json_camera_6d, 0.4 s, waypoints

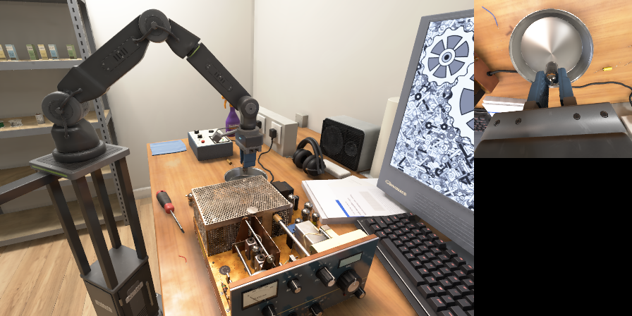R 36 12 796, 1 91 41, -35 -38 85, 19. Camera 435, -1 -91 -41
{"arm": {"position": [0.036, 0.012, 0.796], "rotation": [-0.936, 0.156, -0.317, -0.353, -0.383, 0.854], "gripper": 0.019}}

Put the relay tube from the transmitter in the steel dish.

{"arm": {"position": [0.036, 0.036, 0.806], "rotation": [-0.936, 0.156, -0.317, -0.353, -0.383, 0.854], "gripper": 0.000}}
